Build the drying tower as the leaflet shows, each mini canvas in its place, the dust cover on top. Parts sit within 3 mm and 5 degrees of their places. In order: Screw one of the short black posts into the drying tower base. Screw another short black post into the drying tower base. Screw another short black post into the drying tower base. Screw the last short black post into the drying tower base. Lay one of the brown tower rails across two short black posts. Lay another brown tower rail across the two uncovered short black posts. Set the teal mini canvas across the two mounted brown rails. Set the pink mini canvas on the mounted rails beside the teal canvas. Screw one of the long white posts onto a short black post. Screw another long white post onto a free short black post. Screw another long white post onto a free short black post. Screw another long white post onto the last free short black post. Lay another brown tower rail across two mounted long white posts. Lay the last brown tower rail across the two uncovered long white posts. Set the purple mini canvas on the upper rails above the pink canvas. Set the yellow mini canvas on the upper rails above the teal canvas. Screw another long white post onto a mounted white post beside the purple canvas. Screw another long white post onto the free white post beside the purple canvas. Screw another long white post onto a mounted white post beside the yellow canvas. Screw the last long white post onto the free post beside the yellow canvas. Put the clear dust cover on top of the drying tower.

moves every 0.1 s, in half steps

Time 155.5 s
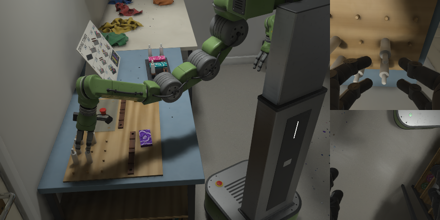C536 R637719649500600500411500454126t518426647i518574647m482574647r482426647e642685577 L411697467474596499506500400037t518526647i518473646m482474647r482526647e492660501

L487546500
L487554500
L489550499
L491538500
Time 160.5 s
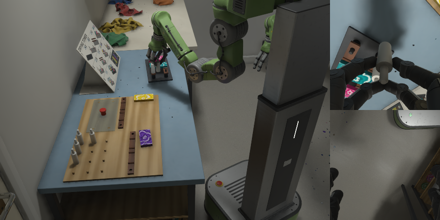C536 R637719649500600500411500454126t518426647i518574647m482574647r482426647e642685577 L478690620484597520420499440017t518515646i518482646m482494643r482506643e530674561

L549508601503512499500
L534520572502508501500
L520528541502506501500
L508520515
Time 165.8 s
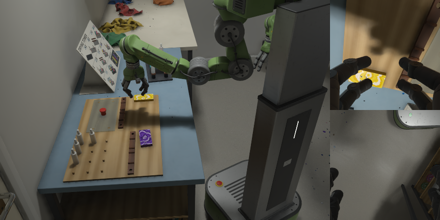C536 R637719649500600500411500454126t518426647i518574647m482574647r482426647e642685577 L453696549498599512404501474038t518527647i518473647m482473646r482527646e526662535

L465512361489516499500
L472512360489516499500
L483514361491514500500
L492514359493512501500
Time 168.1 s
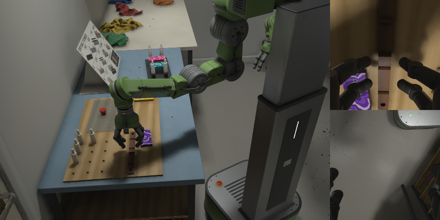C536 R637719649500600500411500454126t518426647i518574647m482574647r482426647e642685577 L452709479500600500400500495038t518527647i518473647m482473646r482527646e519660515

L501514498
L501528498
L501538498499502502500
L503540499
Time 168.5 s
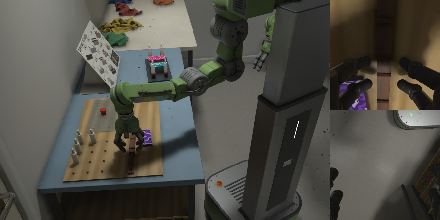C536 R637719649500600500411500454126t518426647i518574647m482574647r482426647e642685577 L452715479500600500400500495038t518527647i518473647m482473646r482527646e519663515

L503532499
L503520499
hold
hold
hold
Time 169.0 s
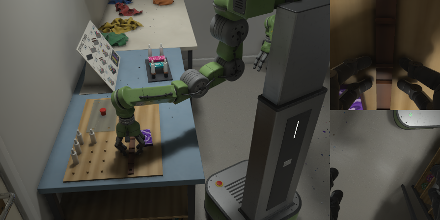C536 R637719649500600500411500454126t518426647i518574647m482574647r482426647e642685577 L452719479500600500400500496038t518527647i518473646m482473646r482527646e520665515

Lt500497499i500502500m500502500r500498500
Lt500491500i500508500m500507500r500492500
Lt500488500i500511500m500511500r500489500
Lt500496500i500508500m500507500r500493500
Lt500497499i500506499m500506499r500494499
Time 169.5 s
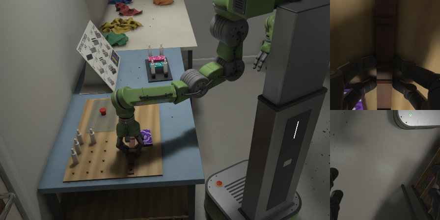C536 R637719649500600500411500454126t518426647i518574647m482574647r482426647e642685577 L452719479500600500400500496022t518518647i518480646m482481646r482519646e520665515

Lt500494497i500509497m500509497r500491497
Lt500491496i500512495m500512495r500488495
Li500511496m500511496
Lt500492497r500489496
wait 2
L501484503
L500468509
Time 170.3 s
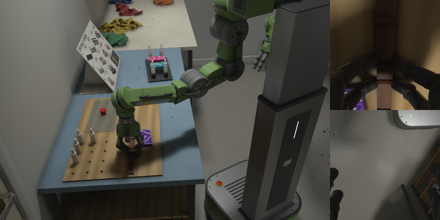C536 R637719649500600500411500454126t518426647i518574647m482574647r482426647e642685577 L452719479500600500400500496019t518517646i518482646m482482646r482517646e520665515

L499454530
L501452558
L499458590500498500500
L498466615
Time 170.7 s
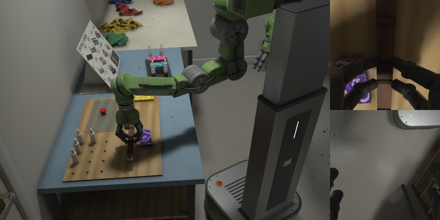C536 R637719649500600500411500454126t518426647i518574647m482574647r482426647e642685577 L452710490499600500400499495019t518517646i518482646m482482646r482517646e522662519

L497472627
L498474630
L499476632501498498500
L499476631
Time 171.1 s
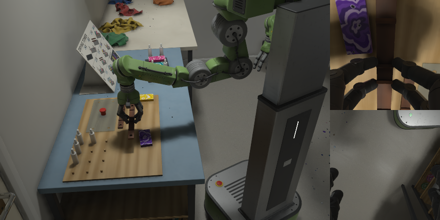C536 R637719649500600500411500454126t518426647i518574647m482574647r482426647e642685577 L451704517500600499400499494019t518517646i518482646m482482646r482517646e525662529

L501476631503498499500
L504474631
L504474631502498501500
L507474630
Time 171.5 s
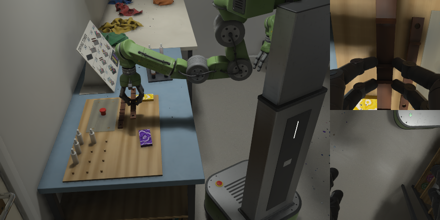C536 R637719649500600500411500454126t518426647i518574647m482574647r482426647e642685577 L451700544500600499400500493019t518517646i518482646m482482646r482517646e524660536

L509476629
L511474630503498499500
L515476629
L518474629502498501500
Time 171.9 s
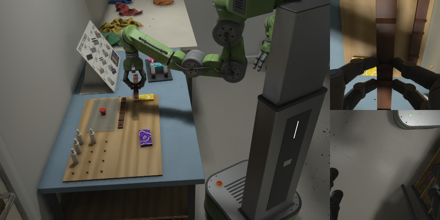C536 R637719649500600500411500454126t518426647i518574647m482574647r482426647e642685577 L453695571500600499400500492019t518517646i518482646m482482646r482517646e521657545

L524474627502498501500
L526474626
Re500502500 L529474625502498501500e488470558
L533474625
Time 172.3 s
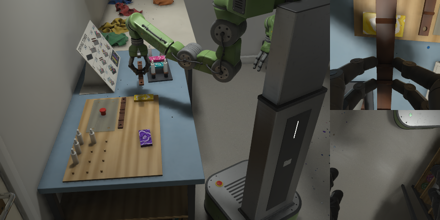C536 R637719649500600500411500454126t518426647i518574647m482574647r482426647e642685577 L458690597500600499400500491019t518517646i518482646m482482646r482517646e519653557

L538474625502498501500
L541476622
L547476620503498499500
L549478615
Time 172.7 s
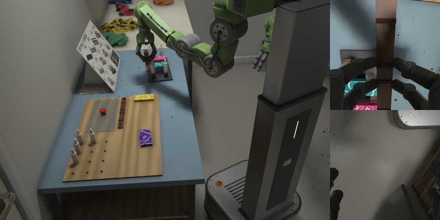C536 R637719649500600500411500454126t518426647i518574647m482574647r482426647e642685577 L466685623500600499401500489019t518517646i518482646m482482646r482517646e517648571

L547486600
L542498583
L529514554
L517524528
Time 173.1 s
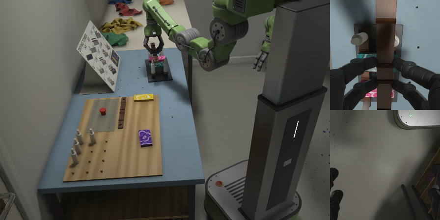C536 R637720649500600500411500454126t518426647i518574647m482574647r482426647e642685577 L475685641500600499401500489019t518517646i518482646m482482646r482517646e518647582

L507518508
Lt500493498m500511496
hold
hold
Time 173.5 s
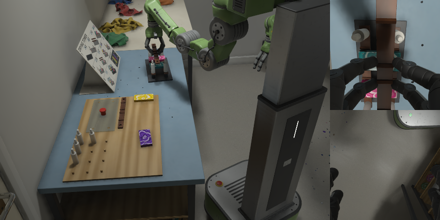C536 R637719649500600500411500454126t518426647i518574647m482574647r482426647e642685577 L476687642500600500401500489019t518517646i518482646m482482646r482517646e519650583

hold
L501500498
L497500507
L489498519
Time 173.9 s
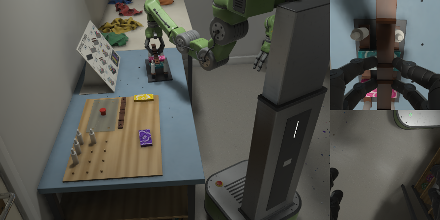C536 R637719649500600500411500454126t518426647i518574647m482574647r482426647e642685577 L475688643500600500401500489019t518517646i518482646m482482646r482517646e518650583

L480498537e480476533
L474502550
L474504554
L477508549
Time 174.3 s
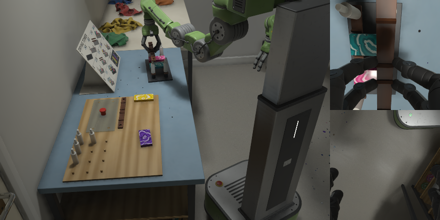C536 R637720649500600500411500454126t518426647i518574647m482574647r482426647e642685577 L470689653500600499401500489019t518517646i518482646m482482646r482517646e513645591

L484510534500500500500
L493512514
L499514502
L502516496
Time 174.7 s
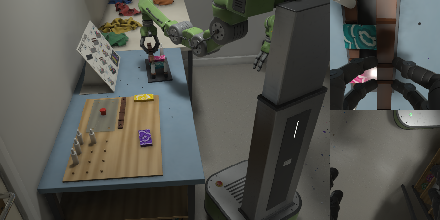C536 R637719649500600500411500454126t518426647i518574647m482574647r482426647e642685577 L468692657501600499401501489019t518517646i518482646m482482646r482517646e511643595

L501514498
L501516498
L503516499
L503514499
